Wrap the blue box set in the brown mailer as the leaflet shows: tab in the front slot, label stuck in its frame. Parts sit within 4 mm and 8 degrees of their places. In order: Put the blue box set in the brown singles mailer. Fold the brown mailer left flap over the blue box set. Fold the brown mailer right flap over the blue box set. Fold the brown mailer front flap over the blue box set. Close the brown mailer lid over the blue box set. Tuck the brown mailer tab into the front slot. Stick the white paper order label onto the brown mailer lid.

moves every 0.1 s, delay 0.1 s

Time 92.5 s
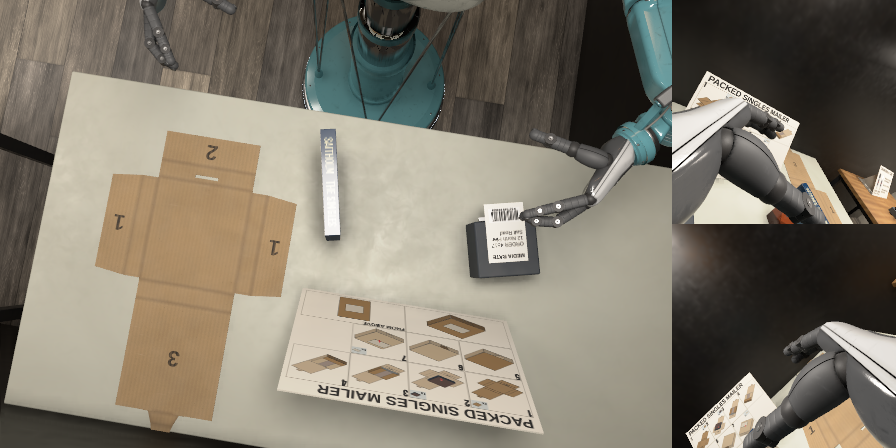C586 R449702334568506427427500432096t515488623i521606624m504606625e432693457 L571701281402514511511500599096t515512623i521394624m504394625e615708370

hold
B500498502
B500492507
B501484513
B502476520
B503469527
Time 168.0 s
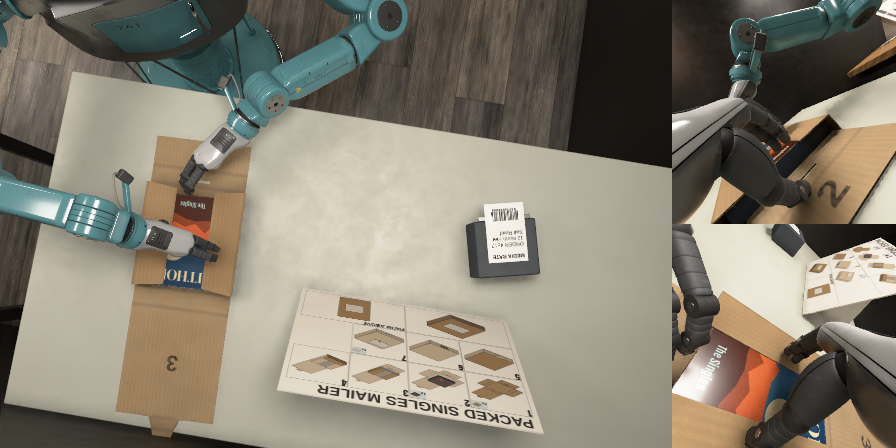C586 R426778261502600499593498463096t516493622i521606624m504606625e335745290 L430781295454579460545559567052t516485624i521418625m504418625e521771373

L504505508
L503505506t499517499
Rm499502500 Lt499518499
hold
Lt499518499
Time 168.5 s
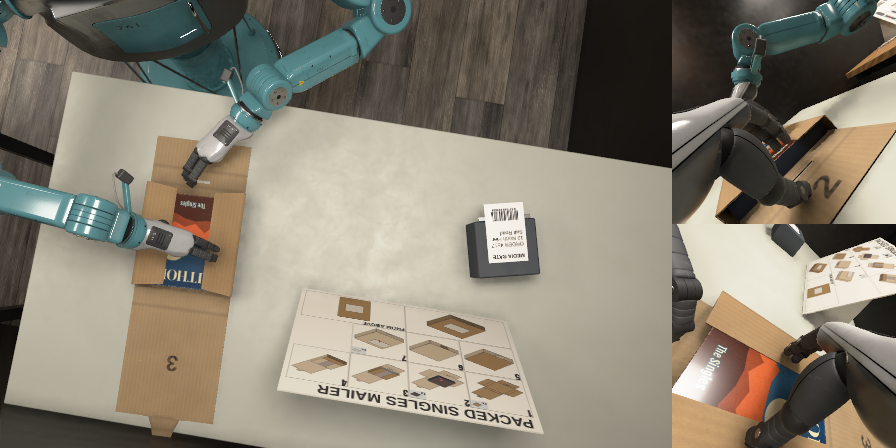C586 R426778260502600499593498463096t516493622i521606624m504607625e335745290 L431781297454579460545559567053t515486624i521418625m504418625e522771375

Lt499519499
hold
Lt499519499
Lt499519498
Rm500501499 Lt499520498
hold
Lt499518499
Lt500517499
Lt500516498
Rm500500501 Lt500515498
Lt500514498
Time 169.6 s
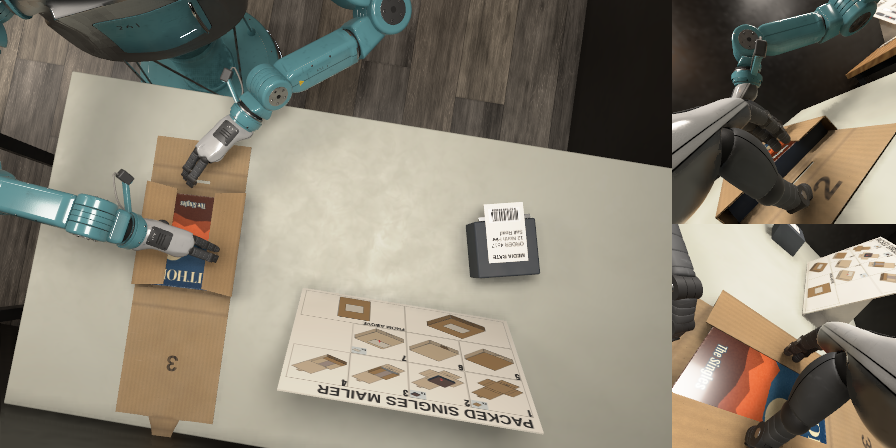C586 R426779260501600499593498463096t516493622i521606624m504607624e335745290 L431781297455579460545559567055t515488624i521418625m504418625e522771375

Lt500513499
Lt500511499
Rm499499500
hold
Lt500512499
hold
Rm500499501
Lt500512500
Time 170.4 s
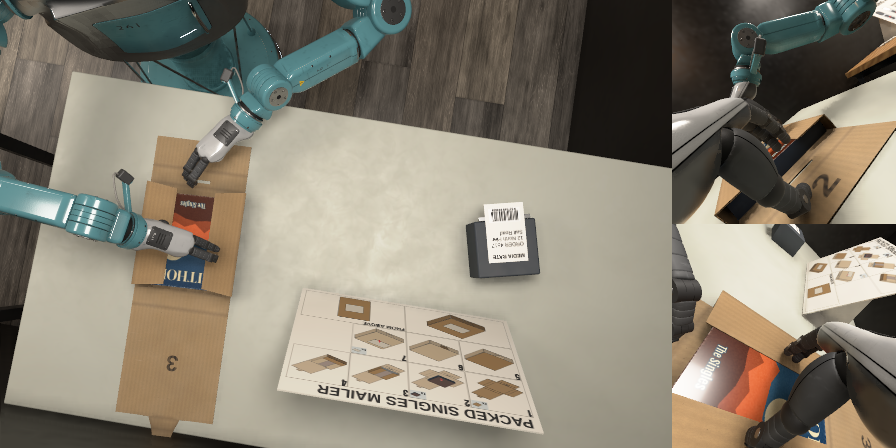C586 R426778260502600499593498463096t516493622i521606624m504607625e335745290 L431781297455580460545559567056t516489621i521418625m504418625e522771375

Lt499512500
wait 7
Rm500499500
hold
hold
hold
hold
hold
hold
Lt498512499
hold
Rm499499500
Lt498513500
hold
hold
hold
Rm500498500
hold
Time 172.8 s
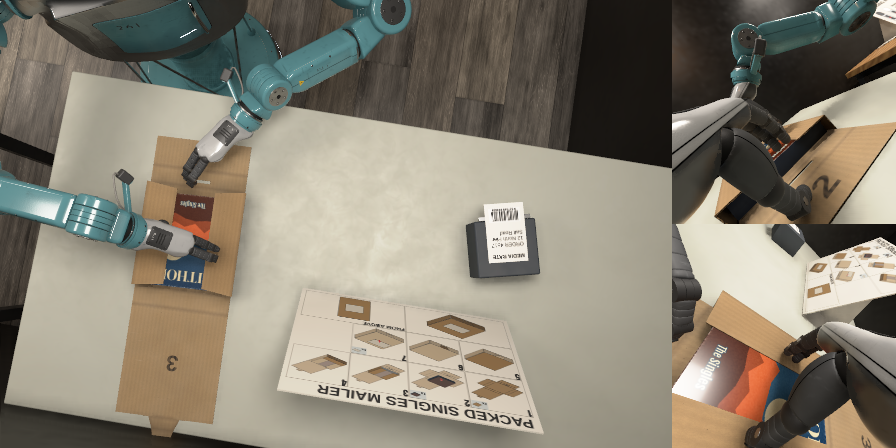C586 R426778260502600499593498463096t516493622i521606624m504607625e335745290 L431781297454580460545559567057t515490621i521418625m504418625e522771375

hold
hold
Rm500499501
hold
hold
hold
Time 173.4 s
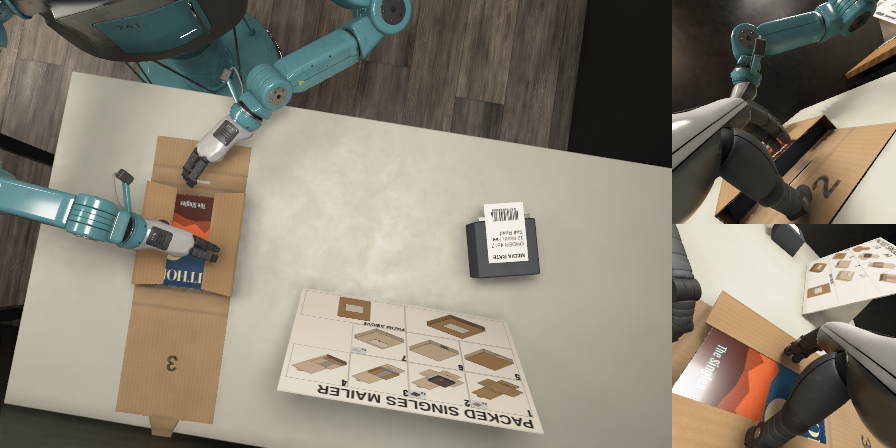C586 R426778260502600499593498463096t516493622i521606624m504606625e335745290 L431781297455580460545559567057t515490621i521418625m504418625e522771375

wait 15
Lt499512499
hold
hold
Lt499511500
Lt499513500
Lt499511500
Lt499513500
Lt499511499
Lt499513499
R499502497 L503500500t500504502i500505500m500505500
R497502493 L506491499500501499500t500495503
R496502490 L515486496498505498500t500493503
R496502488 L526486493495511497500t500498501i500502500m500501500
R497502490t499500500 L531490491494511497500t500490500i500509499m500505500
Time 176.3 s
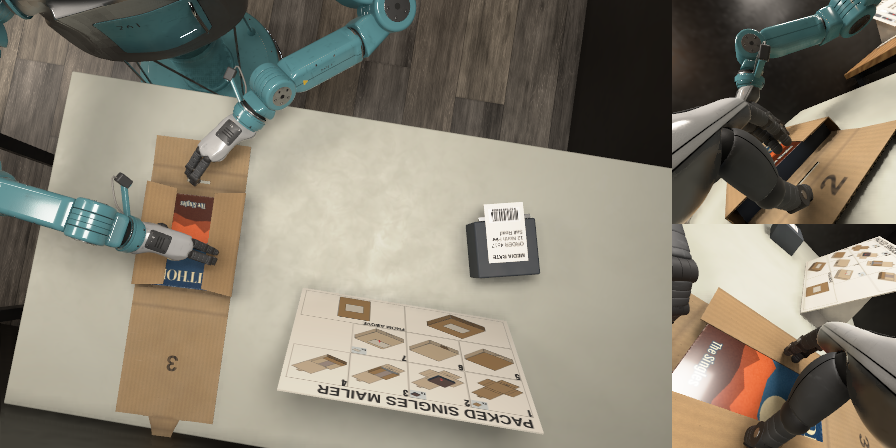C586 R425778258502600499593498463096t517493622i521606624m505606625e335744290 L435777297454580461550559563049t515487624i521423625m504423625e528760375

R497502493 L525493490496507498500t500499500i500501500m500500501
R498502495 L516497491498504499500t500496500i500501500m500501500e509465497
R498502495m499500500 L513498492498503499500t500501500i500495500m500498500e505472496
R498502495e500497499 L513498492498503499500i500497500e503483499
R498502496t498500500 L513499492499503499500e501500502
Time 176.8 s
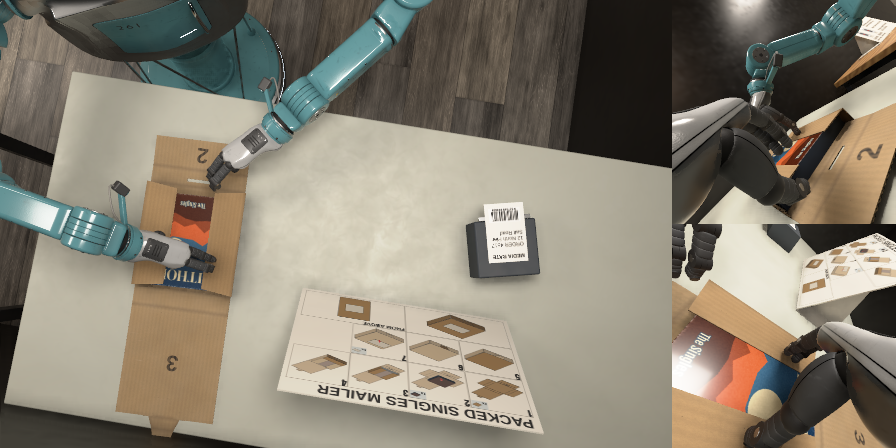C586 R424778255502600499593498463096t517492622i521606624m505606625e335744290 L446775293453579461558561554043t515483624i521425625m504425625e533744374

R498502496 L513499490499503499500
L516502479499503499500
R499502498 L518505466
L510507462
L499507467
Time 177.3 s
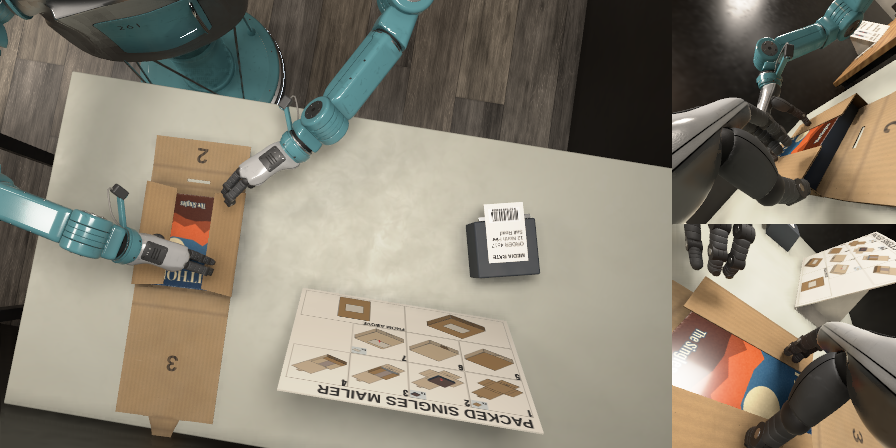C586 R424778254502600499593498463096t516492622i521606624m504606625e335744290 L454775283452579462561561550045t515483624i521423625m504423625e531750372

L491505477
L489503487
L490501495
L490501499
L491500501
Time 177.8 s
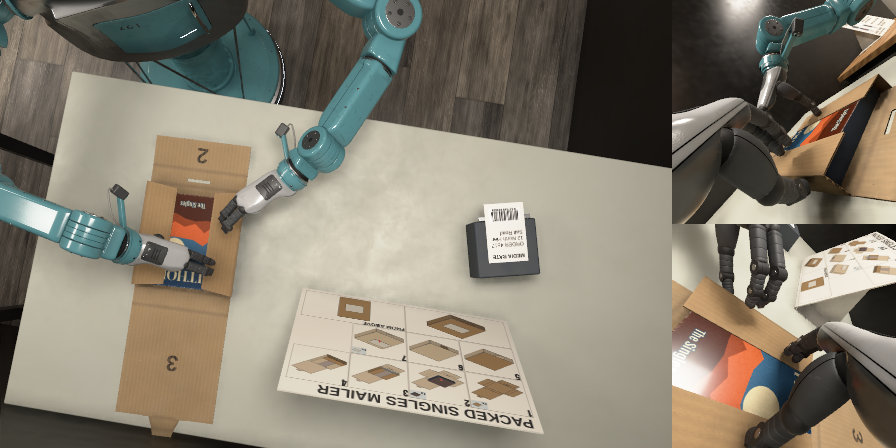C586 R424778254502600499593498463096t516492622i521606624m504606625e335744290 L450777273452579462561561550046t515484624i521423625m504423625e525754363

Rm499500500 L491501501e500494497
L493501501t502497500
L497501501
R500504499m500502500 L508501505t503496500
R500505499 L516500511t504496500
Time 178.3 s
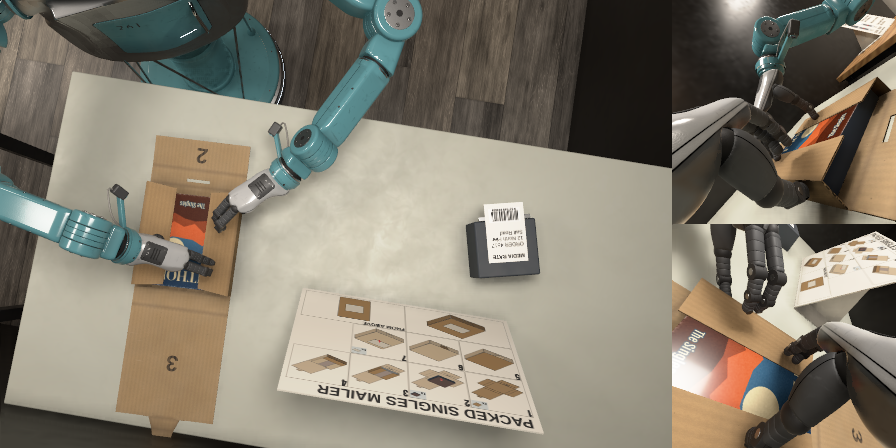C586 R424778254502600499593498463096t516492622i521606624m503605625e335743290 L448777273453579461562561550047t513485624i521423625m504423625e526752363

Rm500503500 L516498528
L509496542501499501500t500500501
L497498544505496503500t499501500
L489500538509494505500e514468519
L488501529509494505500e509467509
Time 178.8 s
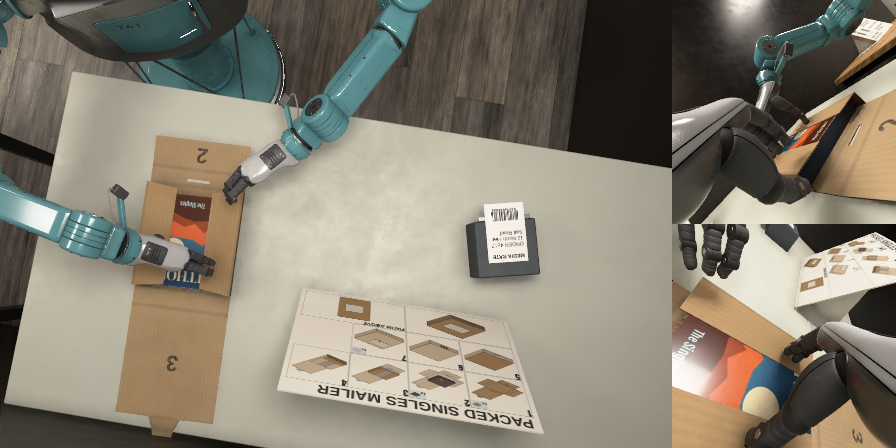C586 R424778254502600499593498463096t516492622i521606624m504607625e335744290 L452776291452579463558561555045t516483624i521423625m504423625e534744377

L491500520507495505500e505478505
L490500515506497505500e502498505
L491501512506498504500e500516508
L493502511506497503500
Rm500500501 L494502512505496503500
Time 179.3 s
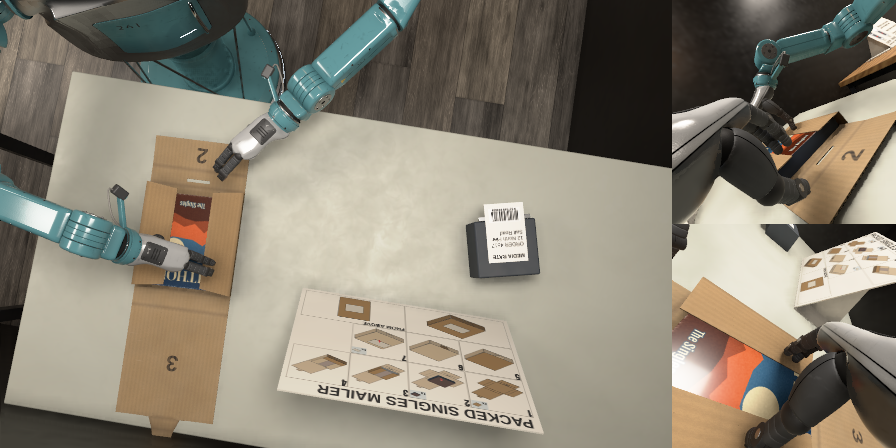C586 R424779254502600499593498463096t516492622i521606624m504607625e335744290 L447776300448579468549558565045t515483624i521423625m504423625e535742380

L491501515506496504500
L489501518508495505500
L492501514506496504500
Rm499500500
hold
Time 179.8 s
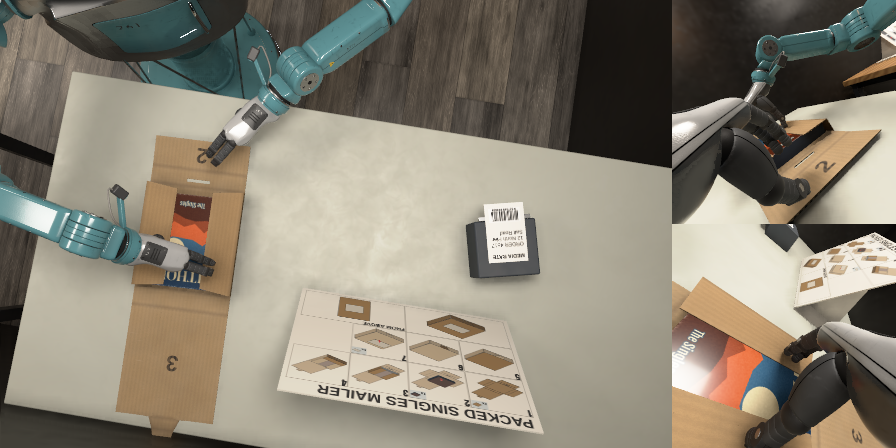C586 R424778254502600499593497463096t516492622i521606624m504607626e335744290 L442777308445579473540553575045t515483624i521423625m504423625e534752386

Rm499499500
hold
hold
hold
hold
Rt500501500
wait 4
Rm499498501
hold
hold
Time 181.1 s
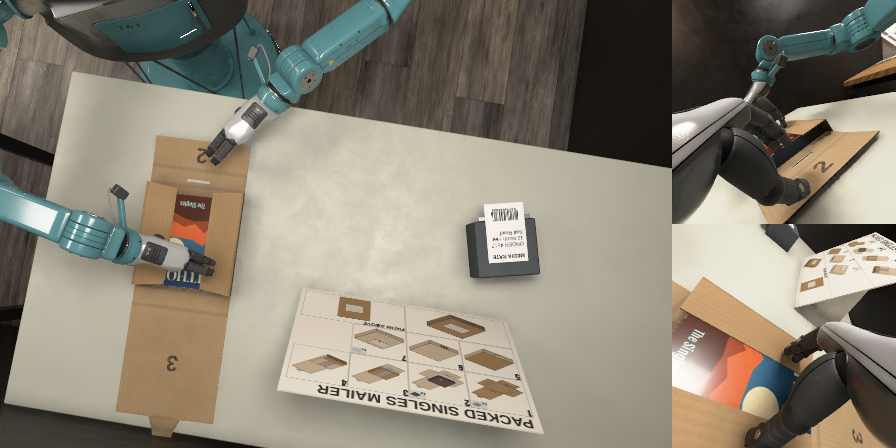C586 R424778254502600499593498463096t516492622i521606624m504607625e335744290 L442777308445579473540554575045t515483624i521423625m504423625e534752386

hold
Rm499498500
hold
hold
hold
hold
hold
hold
hold
hold
Rm500498501
hold
hold
hold
hold
hold
hold
hold
Rm499497501
hold
Rt501500500
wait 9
Rm499498501
hold
hold
hold
hold
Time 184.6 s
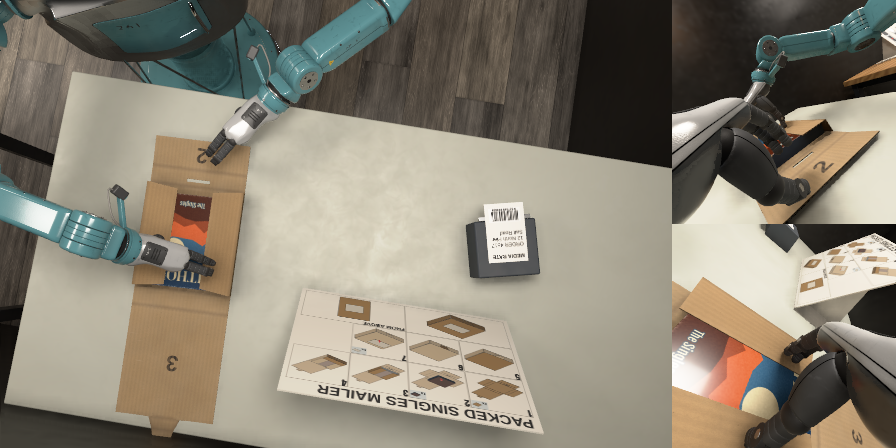C586 R424778254502600499593497463096t516492622i521606624m504606625e335744290 L442777308445579473540554575045t515483624i521423625m504423625e534752386

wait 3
Rm499498500
hold
R499504499 L501500498499501499500
R498503496 L503500493496506498500
R498503494 L505500490495510497500
R498503494 L505499491495510497500e503470486
R498502495 L507499490495507498500e501476489
R499502496t499501500 L508500488495505497500e500494494
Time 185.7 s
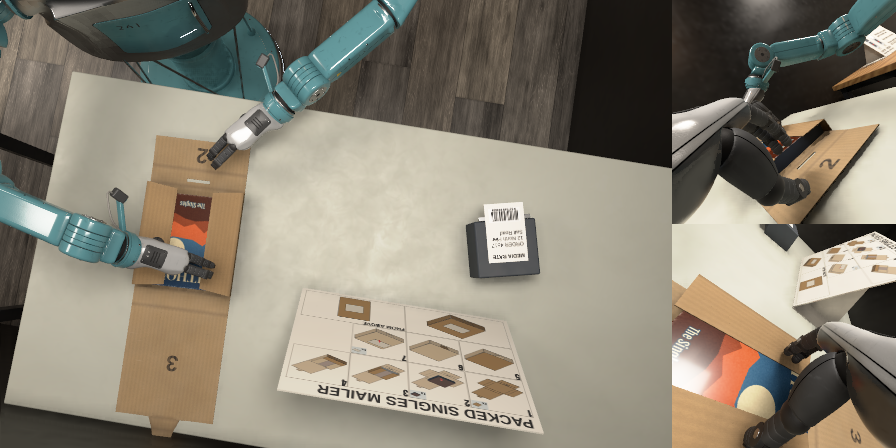C586 R424778252502600499593498463096t517492622i521606624m504605625e336744290 L444776305444579474550556566045t515483624i521423625m504423625e535743381

R499502496m500500501 L507500489495505497500e498511498
L507500489494509497500e496524500
R499502498 L509498485492513497500e493527495
Rt498500500m499501500 L511498479490515496500e490525487
L512499472489515496500e487520478
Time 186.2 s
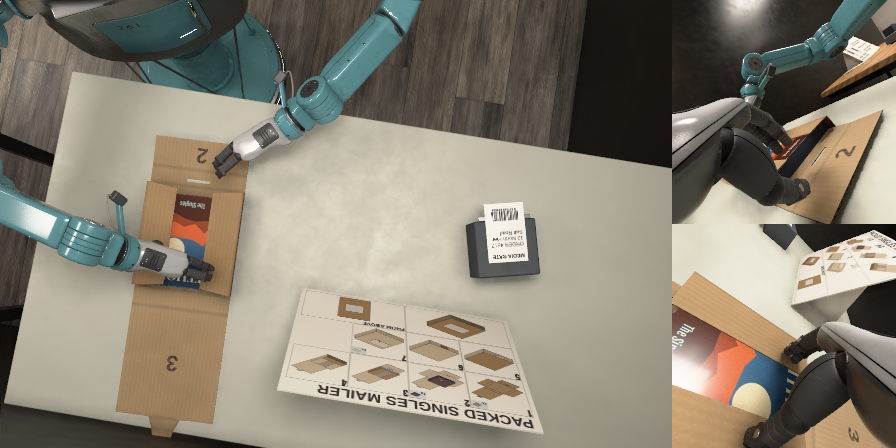C586 R424778251502600499593498463096t517492622i521606624m505605626e336743290 L449776298445579474563560549045t515483624i521423625m504423625e532751377

L511500462492511497500
Rm499501499 L508501452496506498500
Rm499502499 L504502449
L500503451
L495504458e476499466
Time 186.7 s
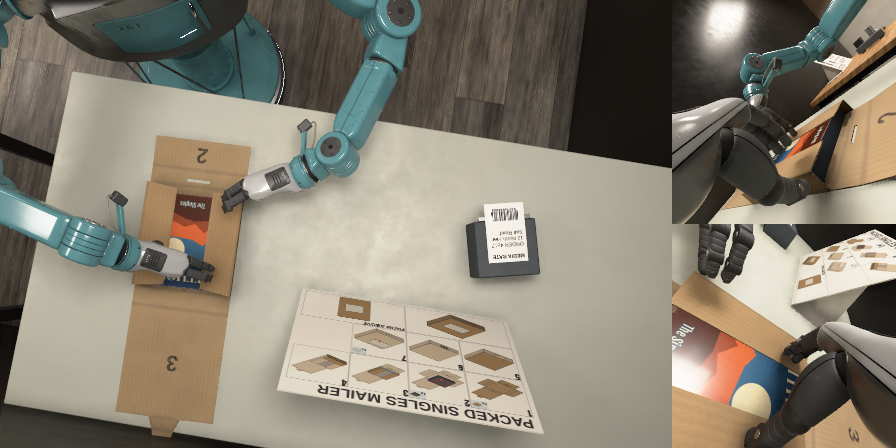C586 R424778251502600499593498463096t516492622i521606624m504606625e336743290 L453776276444579475571562533045t515483624i521423625m504423625e521757358

L491504466
L490503478
L490501491
Rm499501501 L491500499
L491500501
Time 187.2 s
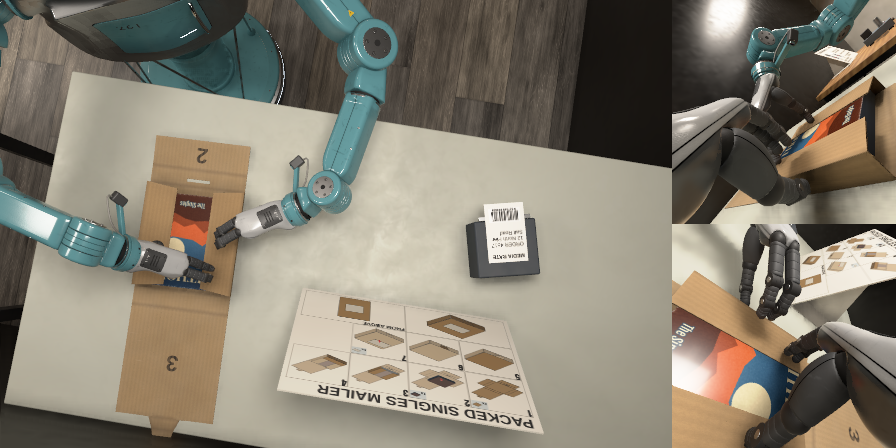C586 R424778251502600499593498463096t516492622i521606624m504607625e337743290 L449777264444579474571561534045t515483624i521423625m504423625e514756349

L491501501
Rm500501500 L489501501
Rt499501500 L491501501
Lt503496500
Lt503495501
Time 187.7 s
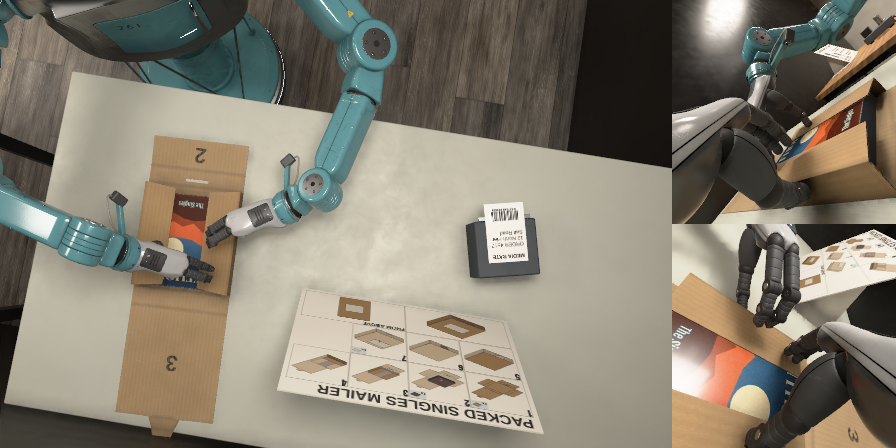C586 R424778251502600499593498462096t516492622i521606624m503606626e336743290 L445777264445579474572561534048t513487624i521423625m504423625e513756349

Rm501502500 Lt504494501
Lt504493500
Lt504493500
Lt504493500
Lt504493500
Lt504492500
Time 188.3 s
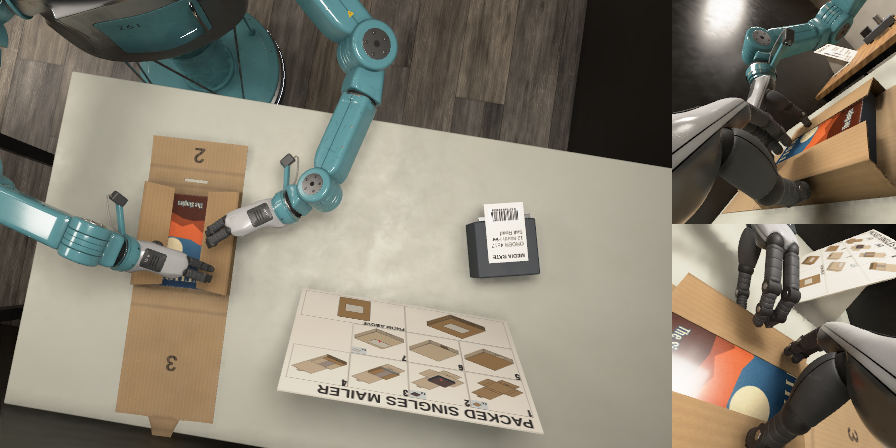C586 R424778251502600499593498462096t515492622i521606624m504606626e336743290 L445777264445579474572561534047t514485625i521423625m504423625e514756349

Rt501500500m501502499
hold
Lt502493499
Rm500502500
hold
Lt501494499
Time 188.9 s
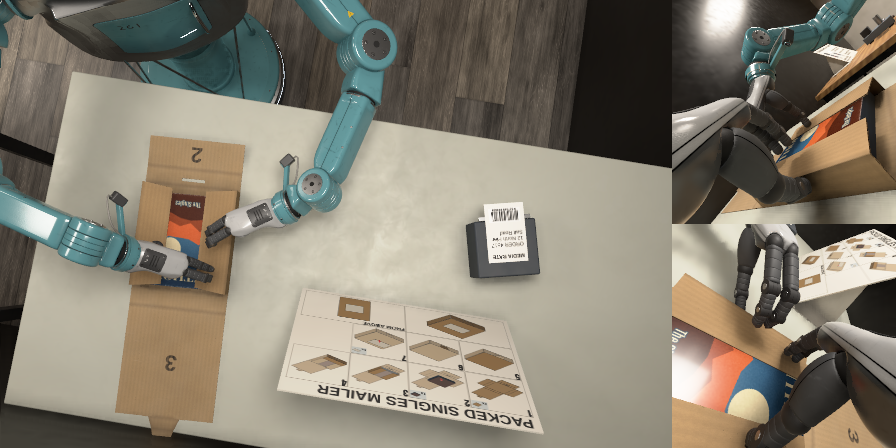C586 R424778251502600499593498462096t515492622i521606624m505607625e336743290 L445777264445579474572561534045t516483624i521423625m504423625e513756349

hold
hold
Rm499502501 Lt500495499
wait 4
Rt501501501
Rm499501499 Lt500494500
hold
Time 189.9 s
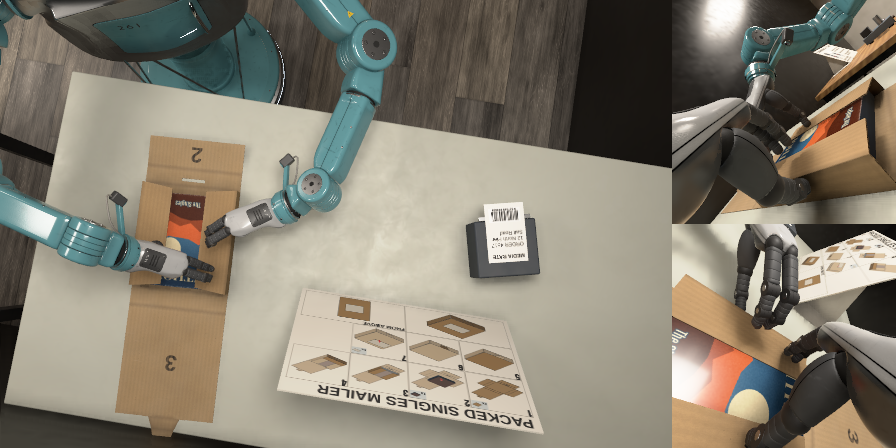C586 R424778251502600499593498463096t515492622i521606624m504607626e336743290 L445777264445579474572561534045t516483624i521423625m504423625e513756349

Rt502500500
Rm500501500 L498500499t500495500
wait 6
Lt499494499
hold
Rm500500501
hold
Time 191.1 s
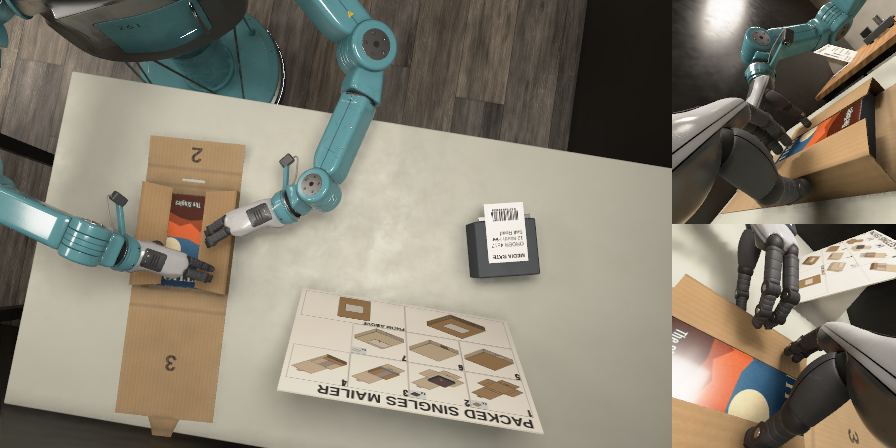C586 R424778251502600499593498463096t517492622i521606624m504607625e336743290 L445777264445579474572561534045t515483624i521423625m504423625e513756349

Rt500501500 Lt500495500
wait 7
Rm500500499 Lt501495499
hold
hold
Rt499500500
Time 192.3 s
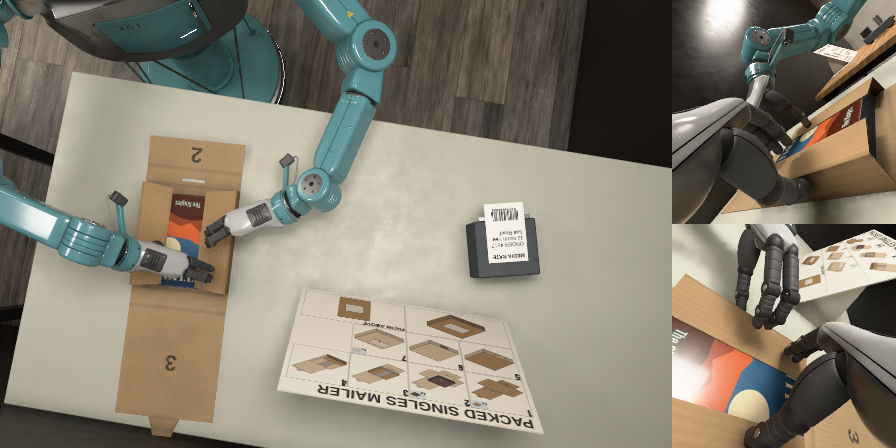C586 R424778251502600499593498463096t517492622i521606624m504607625e336743290 L445777264445579474572561534045t515483624i521423625m504423625e513756349

Rm500500501
hold
hold
Lt501495500
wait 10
Lt500495500
hold
Rt499500500
hold
L504501499
Rm501500500 L509500499500500500500
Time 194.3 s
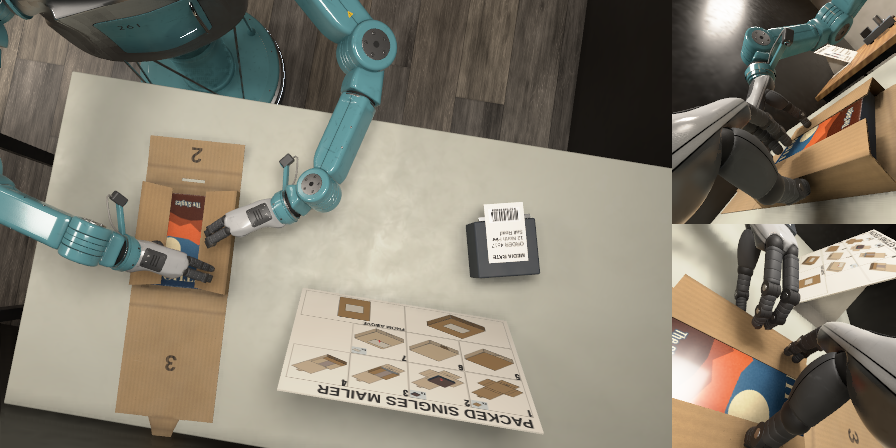C586 R424778251502600499593498462096t516492622i521606624m504606625e336743290 L445777264445579474572561534045t515483625i521423625m504423625e513756349

L508499500502500495500
L504497503505501489500t500502500
Rm500499501 L500495505506501485500t500504500e504470492
Rt499501500 L498495505507501485500e502468491
L496497504505501488500
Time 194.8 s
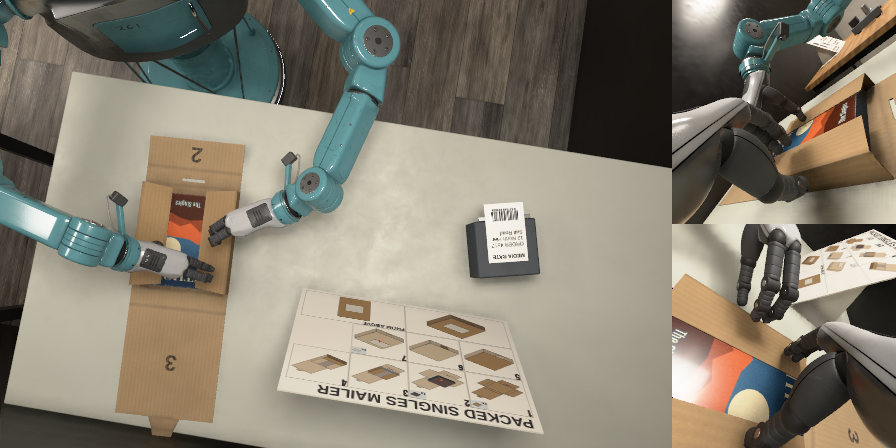C586 R424778251502600499593498462096t516492622i521606624m505607625e336743290 L448776265455587479579549536043t515481624i521423625m504423625e515749347

Rt499501500 L494499503503500493500
Rm500498500 L493501502502500497500t500501500
L492501501
Rt499500500 L494504500
L496504500
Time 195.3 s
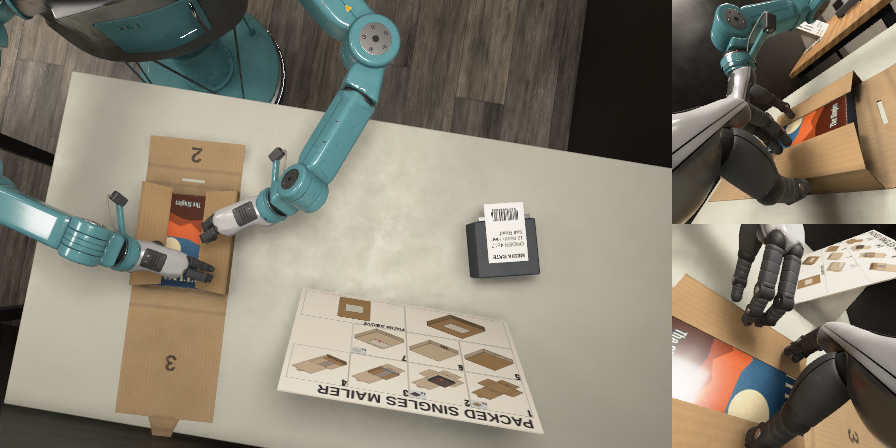C586 R424778251502600499593498462096t516492622i521606624m504607625e336743290 L445776267466593485585537538045t515483624i521423625m504423625e514743344

R498502500 L497504500
R496502500m500498501 L496502500
R495502500 L495501500
R494502500 L495501500
Rm499497501 L496501500t501498500
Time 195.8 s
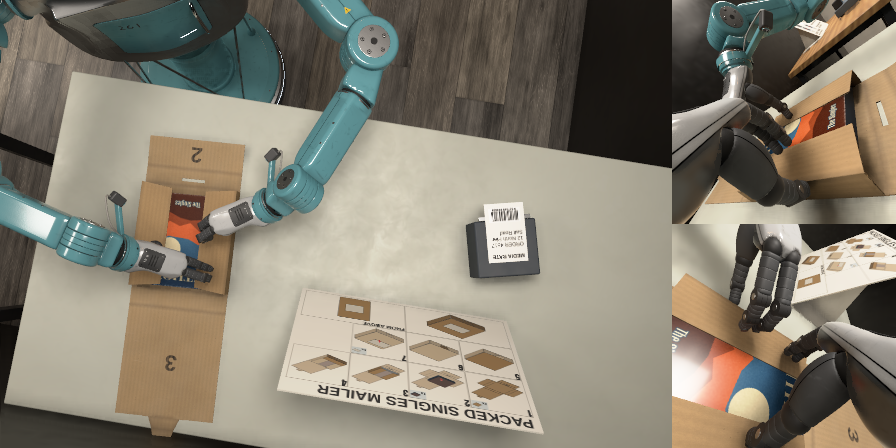C586 R423778251502600499593498463096t515492622i521606624m505607625e335743290 L443777267466593485585537538047t514485624i521423625m504423625e513743344

hold
Rm499497500 L498501500t502497500
hold
Rt501500500m499497500 Lt502496500
hold
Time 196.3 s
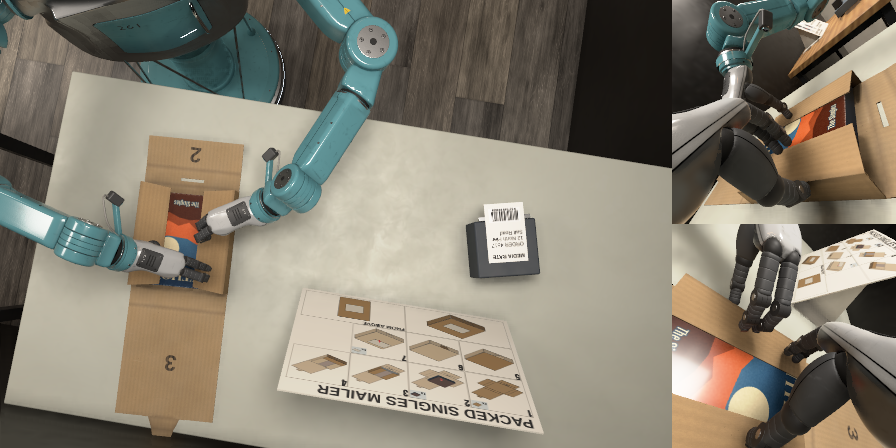C586 R422778251502600499593498463096t515492622i521606624m504606625e335743290 L442777267466593485585537538047t514485624i521423625m504423625e513743344

Lt502496500
Rm500498501 Lt502496500
hold
Lt502495500
hold
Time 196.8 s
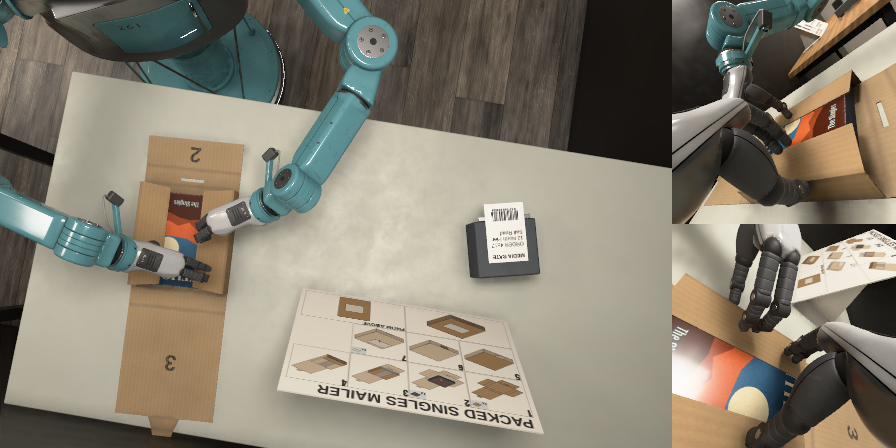C586 R422778251502600499593498463096t515492622i521606624m504605625e335743290 L442777267466593485585537538046t515484625i521423625m504423625e513743344

hold
Rm500499500 Lt503495500
Rt501500500
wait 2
R499504500
R499506500
Rm500500501 L504500501
R499506500t501500500 L512499502t502495499
Rm500501501 L516498513499499503500
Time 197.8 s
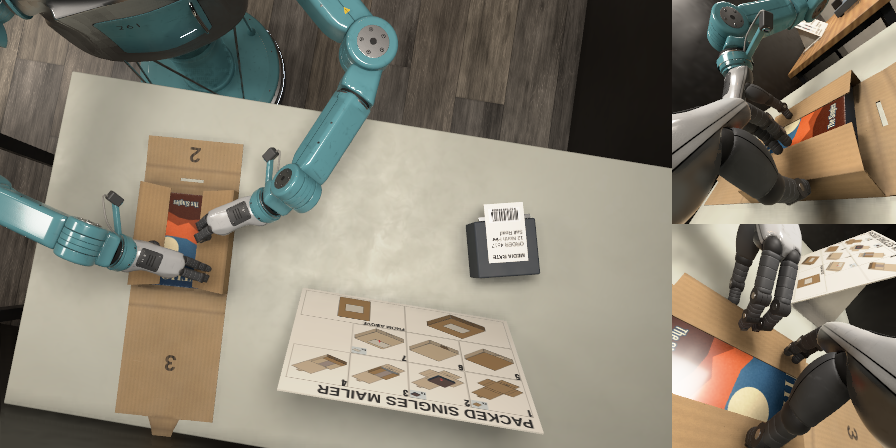C586 R422778251502600499593497463096t516493622i521606624m504606625e335744290 L444777268466593485585537538043t516481625i521423625m504423625e514743345

Rt501500500 L514498529497498506500t499501500
L511498543497496508500t498504500e533506543
L507498549498494510500e532504549
L501500545500491510500e526501545
Rm500501500 L494502536503488510500e518496534
